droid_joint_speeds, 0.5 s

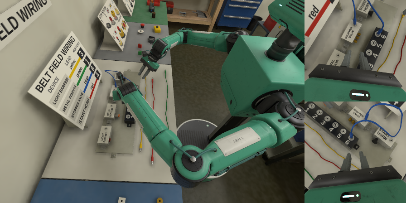R joints 60 48 -60 116 -122 76 11, 610 -169 947, 47 29 -83, 72 -67 18, 26. L joints 88 27 -93 84 -88 51 -19, 710 13 942, 26 -50 -83, -95 -30 -11, 26. Torso joints 604. Base. Camera 577 527 1591, -5 -61 -79, -100 -2 7

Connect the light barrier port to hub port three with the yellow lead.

[0.25, -0.09, -0.20, -0.14, 0.16, 0.50, -0.43, 0.76, 0.22, 0.03, -0.21, 0.14, -0.07, 0.50, -0.05, 0.77, -0.001, 0.000, 0.000, 0.000]
